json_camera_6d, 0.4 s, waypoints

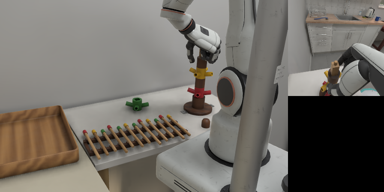R 242 -152 1311, 2 63 78, 100 3 -4, 37, tips 22 26 176, 21 107 178, 9 61 105, -14 57 93, -31 57 83. Base. Camera 617, 2 -92 -40
{"arm": {"position": [0.242, -0.152, 1.311], "rotation": [0.048, -0.779, 0.625, 0.999, 0.026, -0.045], "gripper": 0.037, "thumb": [0.022, 0.026, 0.176], "index": [0.021, 0.107, 0.178], "middle": [0.009, 0.061, 0.105], "ring": [-0.014, 0.057, 0.093], "little": [-0.031, 0.057, 0.083]}, "base": [0.000, 0.000, 0.000]}

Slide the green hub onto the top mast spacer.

{"arm": {"position": [0.243, -0.180, 1.293], "rotation": [-0.068, -0.741, 0.668, 0.997, -0.082, 0.011], "gripper": 0.037, "thumb": [0.022, 0.027, 0.177], "index": [0.021, 0.107, 0.178], "middle": [0.008, 0.061, 0.105], "ring": [-0.014, 0.057, 0.094], "little": [-0.030, 0.056, 0.084]}, "base": [0.000, 0.000, 0.000]}
